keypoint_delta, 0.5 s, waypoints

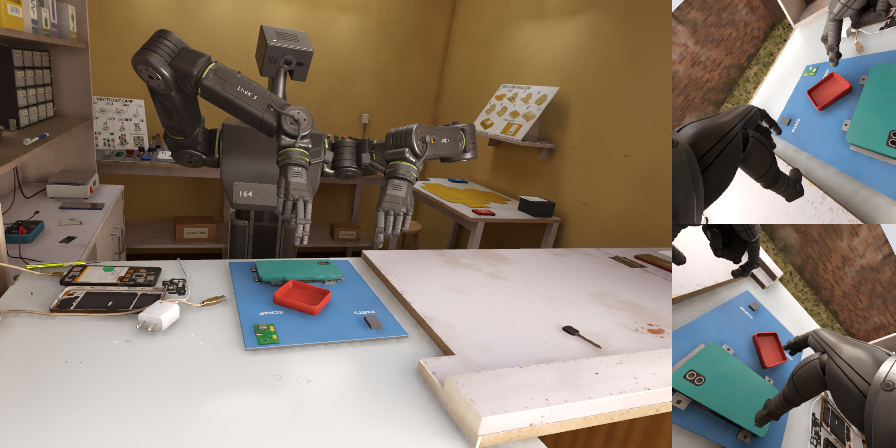R -45 269 766, -6 100 -3, 27 -1 -96, 81, tips 13 -11 103, 20 89 104, 5 90 105, -8 34 56, -18 33 50. L 119 269 759, 0 100 1, 22 -1 97, 34, tips 13 -7 95, 13 -71 96, 5 -37 62, -9 -34 55, -18 -33 50. Base. Camera 375, 4 31 95, 99 -12 0

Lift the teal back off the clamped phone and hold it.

R512546516494500499501500501t500500500i500500500m500500500r500500500l500500500 L465566462508500487489499509t500497498i500503497m500501500r500500500l500500500 B500500500
